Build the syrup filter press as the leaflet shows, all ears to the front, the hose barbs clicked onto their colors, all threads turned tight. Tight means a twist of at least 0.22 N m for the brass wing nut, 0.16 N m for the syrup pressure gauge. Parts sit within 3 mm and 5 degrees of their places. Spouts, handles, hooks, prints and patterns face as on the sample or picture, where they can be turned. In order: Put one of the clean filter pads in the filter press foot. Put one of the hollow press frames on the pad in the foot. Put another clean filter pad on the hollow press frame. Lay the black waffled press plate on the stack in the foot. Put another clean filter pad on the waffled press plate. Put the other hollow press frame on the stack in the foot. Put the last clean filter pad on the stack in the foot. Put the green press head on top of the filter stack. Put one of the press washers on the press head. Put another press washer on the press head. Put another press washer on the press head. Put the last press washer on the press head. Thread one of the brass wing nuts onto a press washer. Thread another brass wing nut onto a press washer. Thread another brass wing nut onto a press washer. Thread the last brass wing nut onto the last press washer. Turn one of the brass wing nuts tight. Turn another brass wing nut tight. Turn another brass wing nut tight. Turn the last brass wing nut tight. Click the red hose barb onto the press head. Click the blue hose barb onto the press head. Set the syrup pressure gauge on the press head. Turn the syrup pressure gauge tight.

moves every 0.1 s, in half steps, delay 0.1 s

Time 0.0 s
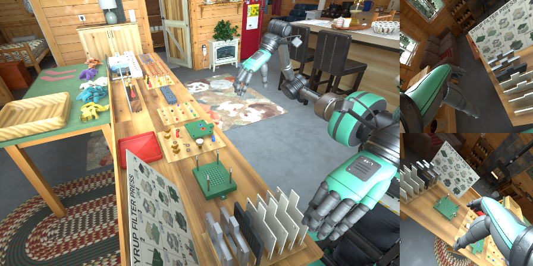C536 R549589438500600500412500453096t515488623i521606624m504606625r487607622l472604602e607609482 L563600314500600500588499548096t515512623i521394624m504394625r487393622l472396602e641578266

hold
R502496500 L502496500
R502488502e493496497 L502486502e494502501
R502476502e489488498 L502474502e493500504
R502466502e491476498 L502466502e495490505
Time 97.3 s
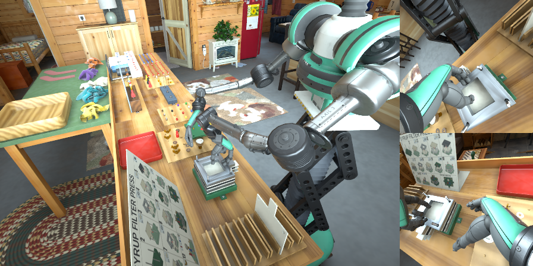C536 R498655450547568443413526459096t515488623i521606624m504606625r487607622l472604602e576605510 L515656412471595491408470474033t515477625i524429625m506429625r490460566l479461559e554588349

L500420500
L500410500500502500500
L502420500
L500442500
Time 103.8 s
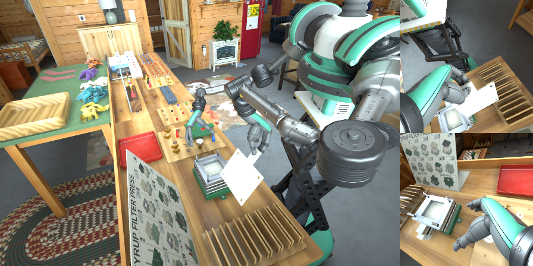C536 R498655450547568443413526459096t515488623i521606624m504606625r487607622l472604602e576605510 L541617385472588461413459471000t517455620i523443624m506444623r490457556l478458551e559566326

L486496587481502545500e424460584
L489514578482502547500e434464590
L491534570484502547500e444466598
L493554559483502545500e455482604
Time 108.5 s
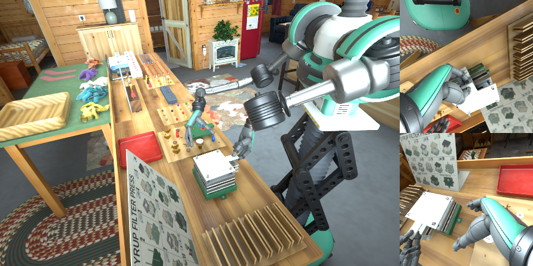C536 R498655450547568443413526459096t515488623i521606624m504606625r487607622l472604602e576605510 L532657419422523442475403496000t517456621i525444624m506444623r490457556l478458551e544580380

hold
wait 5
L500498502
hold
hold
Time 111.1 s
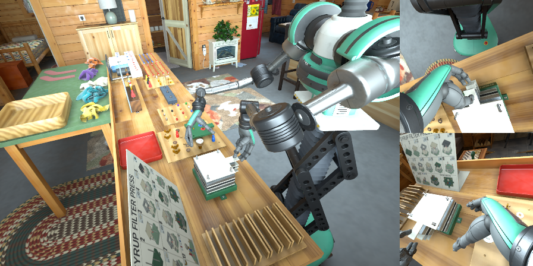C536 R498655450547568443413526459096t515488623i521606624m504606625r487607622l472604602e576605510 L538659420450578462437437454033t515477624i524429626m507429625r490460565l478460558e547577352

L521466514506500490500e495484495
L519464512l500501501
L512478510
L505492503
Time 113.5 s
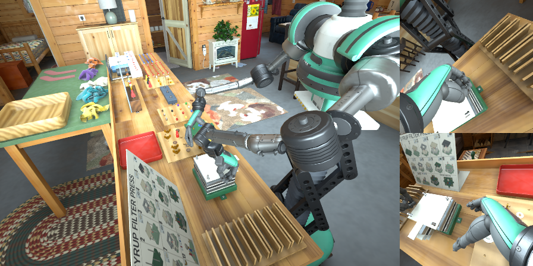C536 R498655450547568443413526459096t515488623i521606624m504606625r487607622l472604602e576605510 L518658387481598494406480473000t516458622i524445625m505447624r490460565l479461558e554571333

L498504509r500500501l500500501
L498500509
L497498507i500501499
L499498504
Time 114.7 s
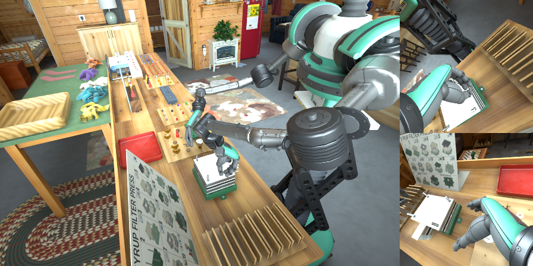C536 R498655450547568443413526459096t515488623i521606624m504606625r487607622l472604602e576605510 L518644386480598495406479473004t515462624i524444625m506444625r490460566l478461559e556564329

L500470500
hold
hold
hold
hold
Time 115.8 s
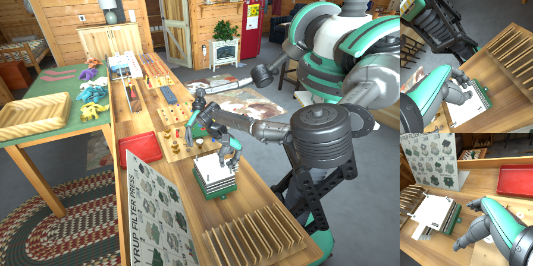C536 R498655450547568443413526459096t515488623i521606624m504606625r487607622l472604602e576605510 L521640391476597491409474469015t515468624i524438625m506438625r490460566l478461559e556563328

L561512589487476525500
L558524588489476525500
L557540582491478523500
L551550575490480521500
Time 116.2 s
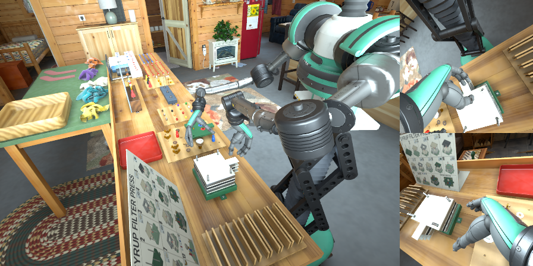C536 R498655450547568443413526459096t515488623i521606624m504606625r487607622l472604602e576605510 L535644412460588475423453457033t515477624i524429625m506429625r490460566l478461559e548567341

L540546561493484516500
L528534543496488511500
L515518521497492507500
hold
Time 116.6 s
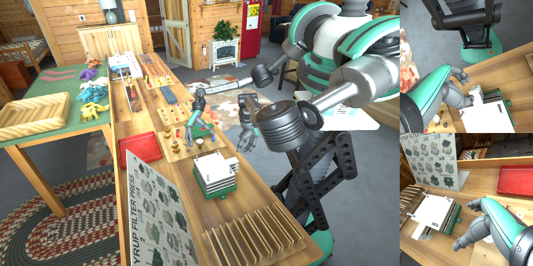C536 R498655450547568443413526459096t515488623i521606624m504606625r487607622l472604602e576605510 L542653423455582465434443452034t515478624i524429625m506429625r490460566l478461559e546574352

hold
hold
hold
hold
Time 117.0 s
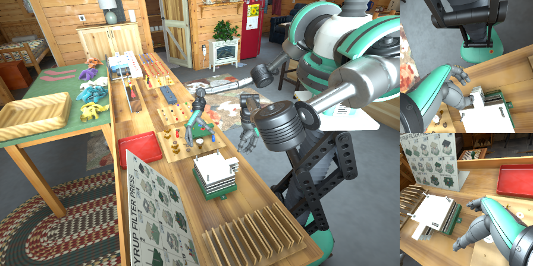C536 R498655450547568443413526459096t515488623i521606624m504606625r487607622l472604602e576605510 L542653423454582465434442451034t515478624i524429625m506429625r490460566l478461559e546574352

hold
Rt505503501i500503499
Rt534524502i501513494m500508499r500503499
Rt557554489i503522488m500522495r499512496l498504497
Rt552580469i505531477m500535486r497525488l494507495
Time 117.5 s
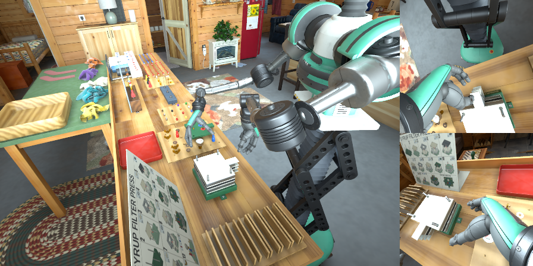C536 R498655450547568443413526459091t550510624i522617619m504616624r487611620l472605602e576605510 L542653423454582465434442451034t515478624i524429625m506429625r490460566l478461559e546574352

Rt514587454i504525480m500531484r496527484l491513489
Rt484565462m501519487r497519487l491515486
Ri501506494m501510491r498510492l494511489
Rt490509495i499498502m500504496r499504496
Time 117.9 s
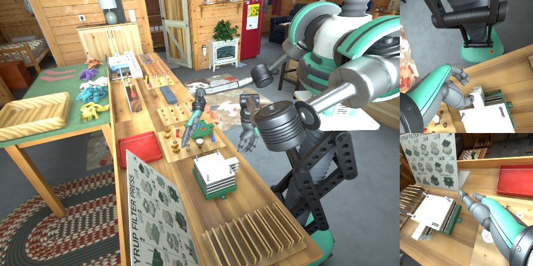C536 R498655450547568443413526459030t562599577i526642600m505648607r483639604l462617592e576605510 L542653423454582465434442451034t515478624i524429625m506429625r490460566l478461559e546574352

Rt496495505i494476519m499482511r500492506l498502498
Rt494480512i491444528m499433518r502454518l501481511
Rt484467511i492421520m501402486r505413499l509440508
Rt472458501i498432506m502421459r506415461l515424480
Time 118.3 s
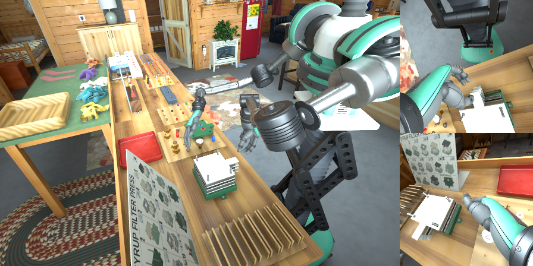C536 R498655450547568443413526459000t551583588i516588628m504580621r485589620l465592604e576605510 L542653423454582465434442451034t515478624i524429625m506429625r490460566l478461559e546574352

Rt473463494i501459496m502463457r505451446l513447458
Rt481476493i501486497l509481462
Rt490488497m501498493
Rt497497497i500498500m500500495l501500495
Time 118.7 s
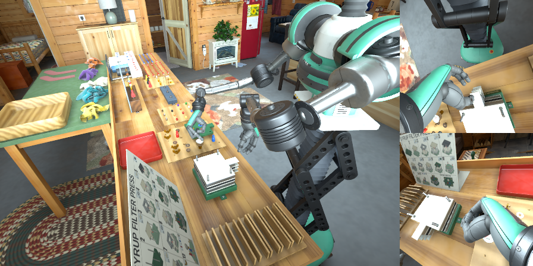C536 R498655450547568443413526459000t524546582i517550625m506543578r490540567l478538561e576605510 L542653423454582465434442451034t515478624i524429625m506429625r490460566l478461559e546574352

R500498508t497498498i500499500m500500496 L505500513504498499500t500505500i500495500m500494500
R498496527t499499499i500499500 L510502537507490496500
R500496547504502501500t499499499 L514502563513482493500e494512536
R506496564509504502500t499500500 L519502586516476490500t500502500e496520548
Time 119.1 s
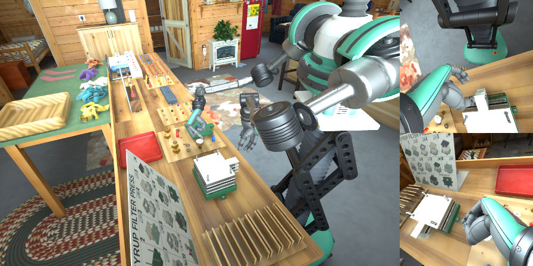C536 R498654455546569444412526460000t522544580i517548625m506543574r490540566l478539560e577605513 L544653430459585466436447444043t515482624i524424625m506424625r490460566l478461559e545575356

R516500574517506502500t499500500 L522504598520474489500e501530553
R527504576525510503500 L522506602522472487500
R534508572531514503500 L520508600522470487500
R538508569534516505500 L520510600522470489500
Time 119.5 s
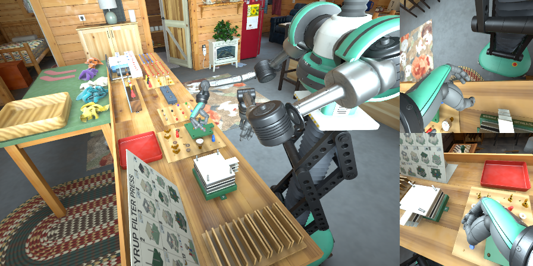C536 R501655470541577452409529469000t521544580i517547624m506543574r490540566l478539560e583603521 L549655450472592471445460427044t515483624i524424625m506423625r490460566l478461559e545581365

R538510569534516505500 L520512598522472489500
R538510569536514504500 L518514599522472489500
R538510569536514504500 L514518599522470489500
R538512571534516505500 L514522599522470489500
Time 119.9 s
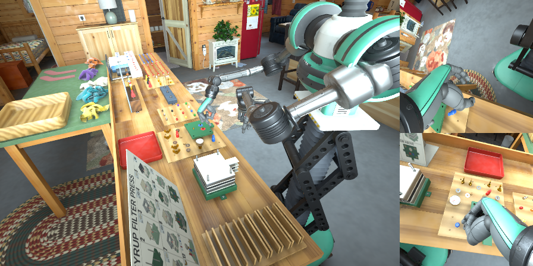C536 R510658488532590472405531491000t521544580i517547624m506543574r490540566l478539560e596598535 L553658474488598482462479410044t515483624i524424625m506423625r490460566l478461559e551590380

R538512569534516505500 L513522597523472491500
R535512564533514503500 L511524596523472491500e547542555
R530510555529510502500 L510522584521474491500e548538549
R524506542521508502500 L508518566517480492500
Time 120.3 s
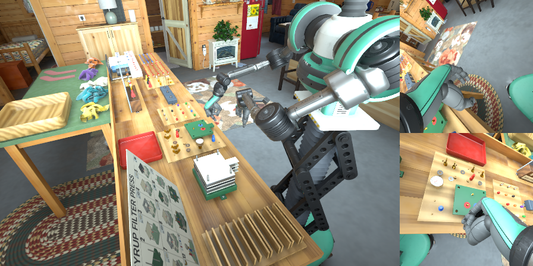C536 R518661503527596491404528508000t521544580i517547624m506543574r490540566l478539560e604594542 L556663495498600495481495402044t515483624i524424625m506423625r490460566l478461559e559598393

R514504526513506501500 L505512540511486495500
R505502511506502501500 L501506516
hold
hold
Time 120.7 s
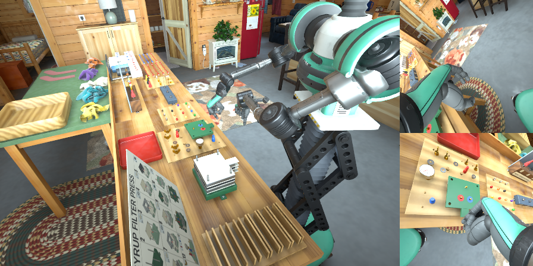C536 R519661507526597496404526512000t521544580i517547624m506543574r490540566l478539560e605592543 L557665501500600500487500401044t515483624i524424625m506423625r490460566l478461559e562599396

hold
hold
B500500501
B501495508
B503485520
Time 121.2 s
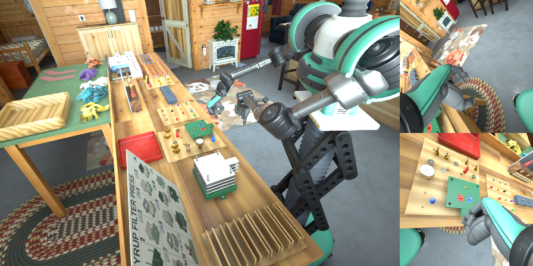C536 R519661506526597496404526512000t521544580i517547624m506543574r490540566l478539560e604592544 L557665501500600500487500401044t515483624i524424625m506423625r490460566l478461559e562599396

B505475534
B508466547
B510458557
B511452565
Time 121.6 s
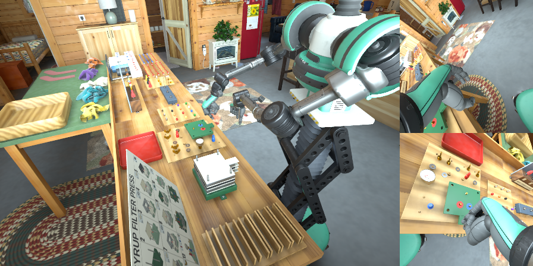C536 R509661506526597500403526501000t521544580i517547624m506543574r490540566l478539560e586592555 L547664505500600501499501400044t515483624i524424625m506423625r490460566l478461559e564599403

B512450569
R500500498 B513450570
B513451568
B511455563
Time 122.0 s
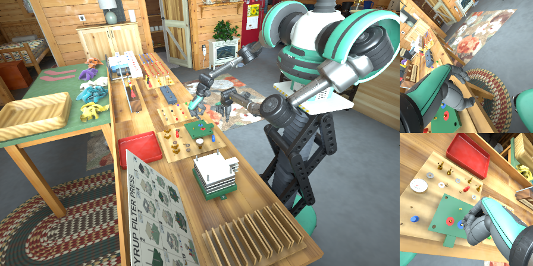C536 R489661505526597505405526480000t521544580i517547624m506543574r490540566l478539560e555592568 L527665512500600500520500402044t515483624i524424625m506423625r490460566l478461559e566599415

B509461554
B507469543
B505478531
B503488517
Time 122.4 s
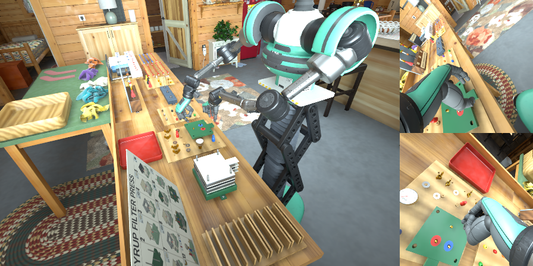C536 R475661501525596508410526466000t521544580i517547624m506543574r490540566l478539560e534592573 L511665513500600500534500406044t515483624i524424625m506423625r490460566l478461559e565599423

hold
hold
hold
hold
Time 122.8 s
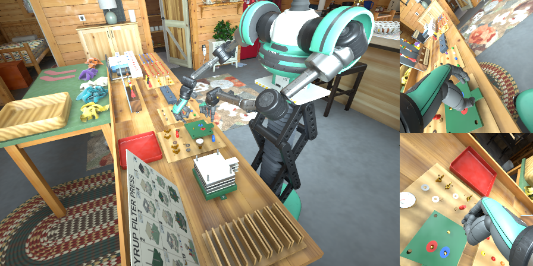C536 R474661499525596509410526465000t521544580i517547624m506543574r490540566l478539560e532592573 L510665512500600500536500407044t515483624i524424625m506423625r490460566l478461559e565599423

hold
hold
hold
hold
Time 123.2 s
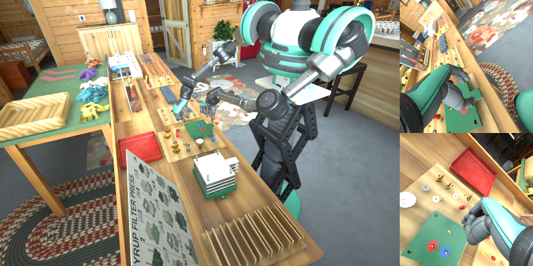C536 R474661500525596509410526465000t521544580i517547624m506543574r490540566l478539560e532592573 L510665513500600500536500407044t515483624i524424625m506423625r490460566l478461559e565599423

hold
hold
hold
hold
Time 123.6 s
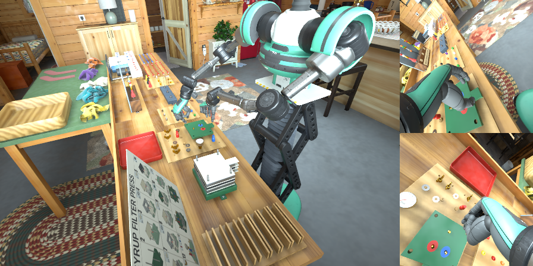C536 R474661500525596509410526465000t521544580i517547624m506543574r490540566l478539560e532592573 L510665513500600500536500407044t515483624i524424625m506423625r490460566l478461559e565599423

hold
hold
R499520496 L501514496
R498542492 L503528493
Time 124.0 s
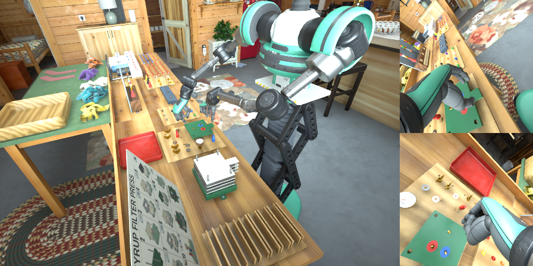C536 R474661500525597509410526465000t521544580i517547624m506543574r490540566l478539560e532593572 L510665513500600500536500407044t515483624i524424625m506423625r490460566l478461559e565600423

R498554490500502502500 L503532493
R498554490 L501532496
R501546494 L502528498
R502534498 L502522498
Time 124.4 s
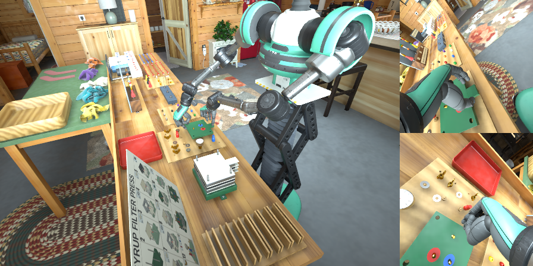C536 R474673498524597509410526465000t521544580i517547624m506543574r490540566l478539560e534598567 L510672511500600500536500407044t515483624i524424625m506423625r490460566l478461559e567601425

R504526501 L502520500
R507522503 L500518500
L500510500
hold
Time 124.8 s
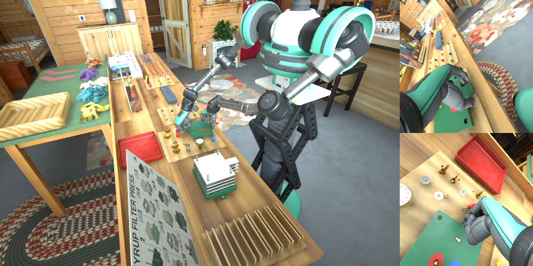C536 R475679498524597509410526465000t521544580i517547624m506543574r490540566l478539560e535600566 L510676511500600500536500407044t515483624i524424625m506423625r490460566l478461559e567602426

R500500500 L500500500
hold
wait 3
R498498498
hold
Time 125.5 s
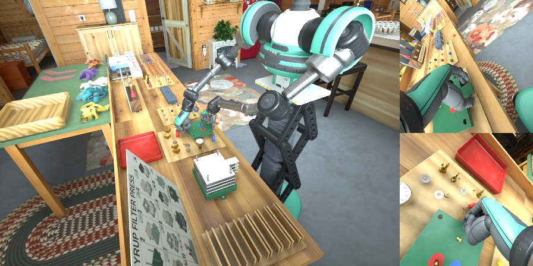C536 R474679498524597509410526465000t521544580i517547624m506543574r490540566l478539560e535600566 L510677511500600500536500407044t515483624i524424625m506423625r490460566l478461559e567602426

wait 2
Lt500495500i500504500m500505500
hold
Lt500495500i500504500m500505500
Lt500496500i500504500m500505500
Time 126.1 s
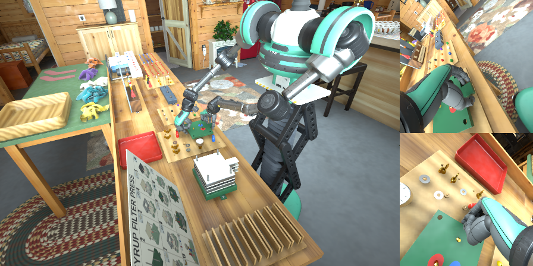C536 R474679498524597509410526465000t521544580i517547624m506543574r490540566l478539560e535600566 L510677511500600500536500407036t515479624i524427625m506428625r490460566l478461559e567602426

Li500504500m500505500
Lt500502500i500504500m500505500
Lt500502500i500504500m500505500
Li500504500m500501499
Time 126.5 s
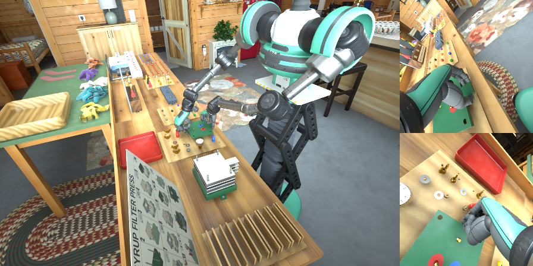C536 R474679498524597509410526465000t521544580i517547624m506543574r490540566l478539560e535600566 L510677511500600500536500407031t515478624i524432625m506433626r490460566l478461559e567602427

Li500504500m500500499
Li500504500
Lt501491499i499502500m500504499
Lt502478495i498507498m500511497r500499498l501500498
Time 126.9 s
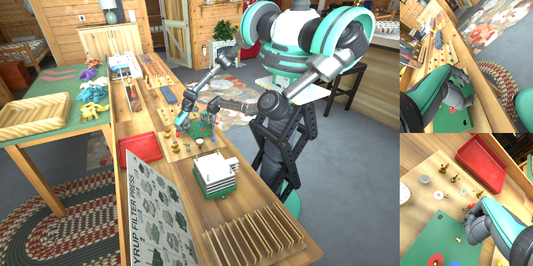C536 R474679498524597509410526465000t521544580i517547624m506543574r490540566l478539560e535600566 L510677511500600500536500407031t515480624i524435625m506433625r490460566l478461559e567602427

Lt503466489i498514495m499516494r500500497
Lt504465487i498516494m499516493r500500497l501500497
Lt504465487i498517494m499518493r500500497
Lr500500497l501500498
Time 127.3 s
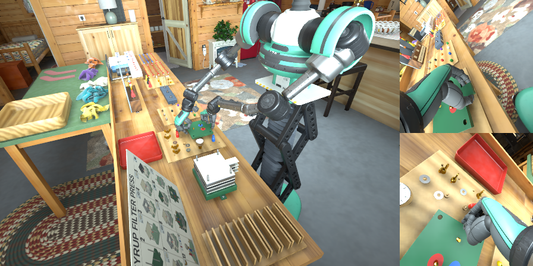C536 R474679498524597509410526465000t521544580i517547624m506543574r490540566l478539560e535600566 L510677511500600500536500407026t515476624i524435625m506435625r490460563l479461557e567602426

Lr500500497l500500498
Lm499518492r500500497l500500498
R502500502
R507500503 Lr500499497l500499498
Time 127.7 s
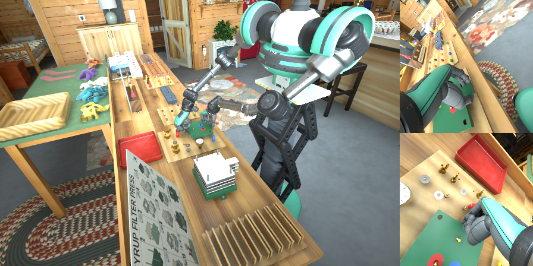C536 R474679498524597509410526465000t521544580i517547624m506543574r490540566l478539560e535600566 L510677511500600500536500407026t515476624i524436625m505435625r490460559l479461554e567602426

R511500504
R511500504
R511500506 Lt503465487i497517494r500499499l500499499
R513500505i500499500
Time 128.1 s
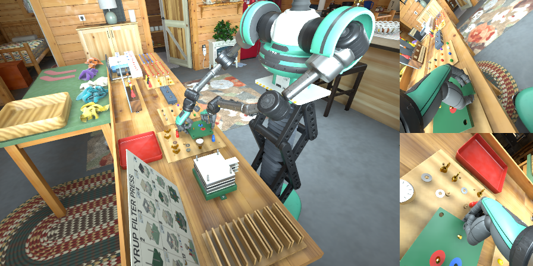C536 R476679499524597509410526465000t521544580i517550625m506543574r490540566l478539560e536599568 L510677511500600500536500407026t515476624i524436625m505435625r490459557l479460552e567602426

R511500504i500497499
Lr499499499l500499499
Ri501495499
R504502501
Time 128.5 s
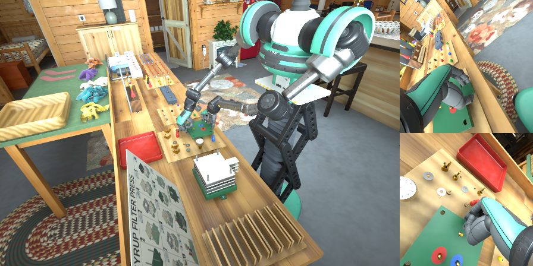C536 R477678499524597509410525465000t521544580i517553626m506543574r490540566l478539560e536599569 L511677511500600500536500407026t515476624i523435625m505435625r490458556l478458551e567602426

Ri501493498
Ri501492497
Ri501491497
R504492501i501492497 L497490497
R504474501i502489496 L497474497
R503460497 L497456495
R504454491i502487495 L498450490
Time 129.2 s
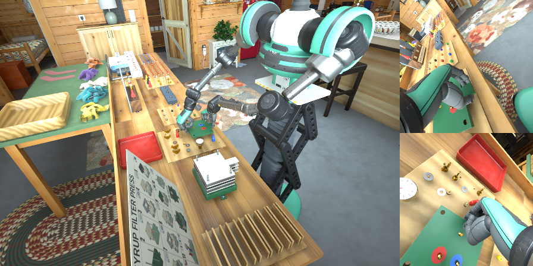C536 R477675499524597509410525465000t521544580i516552626m506543574r490540566l478539560e536598570 L511673511500600500536500407026t515476624i523435625m505435625r490458556l478458551e567602424

R507452476i502486495 L498452474
R511452457 L502452454
R513452438 L504452436t501465487r500499500
R515454427 L506452425e506482423
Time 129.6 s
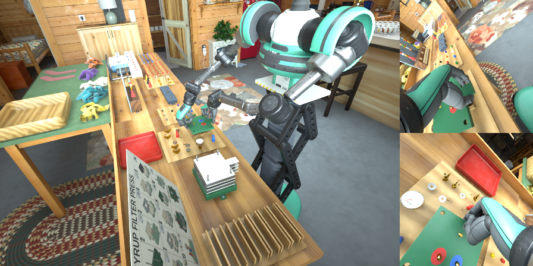C536 R478666492523597509410525466000t521544580i517550625m506543574r490540566l478539560e533599567 L512664505500600500536500407026t515476624i523435625m505435625r490458556l478458551e568600413

R516456423 L505454419
R518458422 L506456417
R519462420 L506462417
R520466416i502488495 L507464412
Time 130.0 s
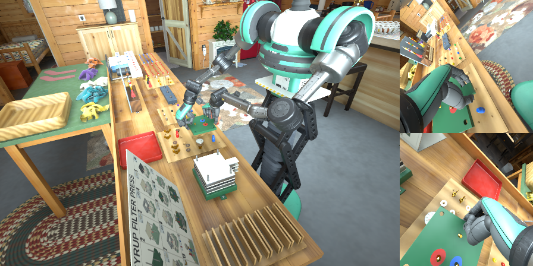C536 R480657476524597509409525466000t521544580i517549625m506543574r490540566l478539560e529604555 L515655488500600501536501407026t515476624i523435625m505435625r490457556l478458551e572597396

R519472412 L508470408
R521478407 L508474404
R522482405500498500500i502487495e480508420 L509480402
R522484405 L509484402
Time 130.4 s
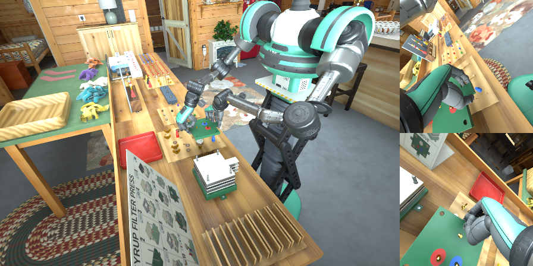C536 R484652457524597509410525466000t521544580i517549625m506543574r490540566l478539560e526607538 L518650470500600501536500407026t515476624i523435625m505435625r490457556l478458551e580592382

R523488407 L509488402
R523490407i503486494 L510488404
R523494409 L510492406
R523496411 L510494408
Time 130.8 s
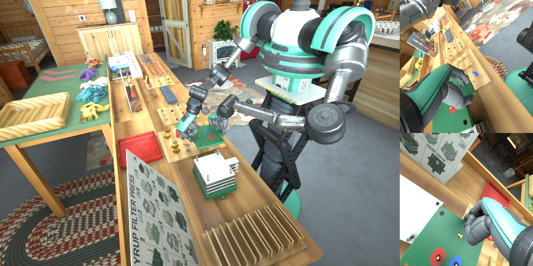C536 R487650437524597509410526466000t521544580i517549625m506543574r490540566l478539560e524606520 L521648450500600501536501407026t515476624i523435625m505435625r490457556l478458551e592588371

R524498413i503486494 L510496408e543470464
R524498413i503485494 L511498410
R522500415 L509498412
R522500422i503486494e504472427 L509498418t500466487
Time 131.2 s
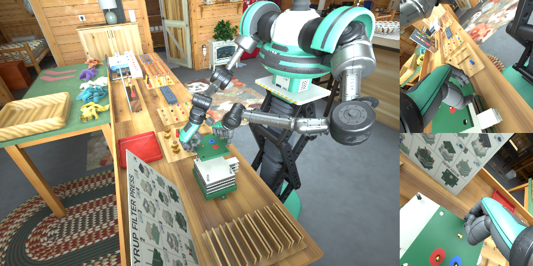C536 R491650418524597509410526466000t521544580i517548625m506543574r490540566l478539560e526603502 L525648431501600501536500407026t515476624i523435625m505435625r490457556l478458551e602583364

R520500432e497466441 L507498429
R517498447e492466455 L504498444
R514498468e494476473 L500496463
R510498488e497492488
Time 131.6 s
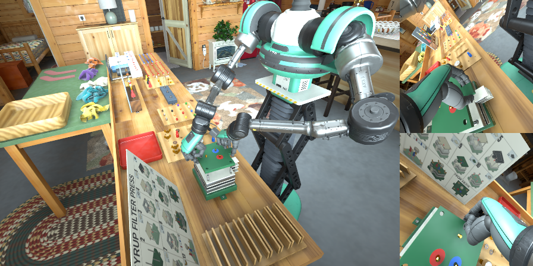C536 R493651405524597510410526465000t521544580i517548624m506543574r490540566l478539560e525596492 L528649418501600501536500407026t515476624i523435625m505435625r490457556l478458551e607580362

L492494493
R506496501
hold
hold
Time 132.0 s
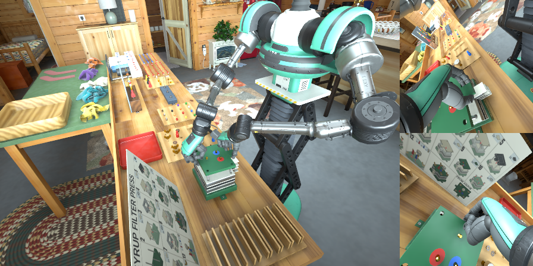C536 R494651404524597509410525465000t521544580i517548625m506543574r490540566l478539560e525596492 L528649417501600501536500407026t514476624i523435625m505435625r490457556l478458551e607580362

hold
hold
hold
R506500501502498498500 L492496500500498500500
R507504503503496495500e493492497 L492496502502496498500
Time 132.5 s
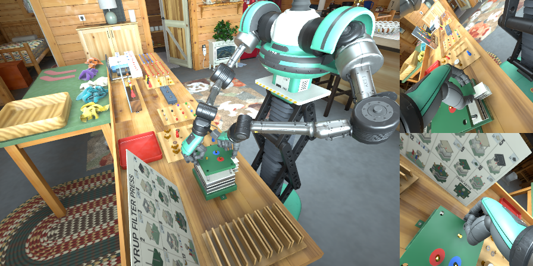C536 R494651404524597509410526465000t521544580i517548625m506543574r490540566l478539560e525596492 L528649417501600501536500407026t514476624i523435625m505435625r490457556l478458551e607580362

R509506502503496495500 L493496504502496498500
R507506503503496495500e492492500 L493496504502496500500
hold
R506498501
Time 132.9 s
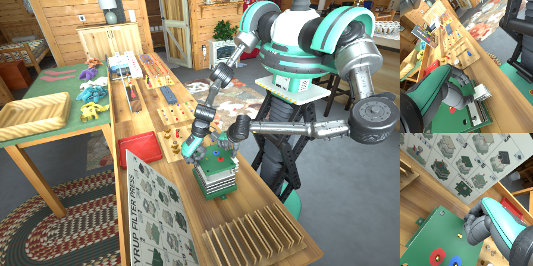C536 R494653405526596512411529464000t521544580i517548625m506543574r490540566l478539560e523594491 L528649418503600502538501407026t514476624i523435625m505435625r490457556l478458551e607580362

L493494497500498500500
hold
hold
hold
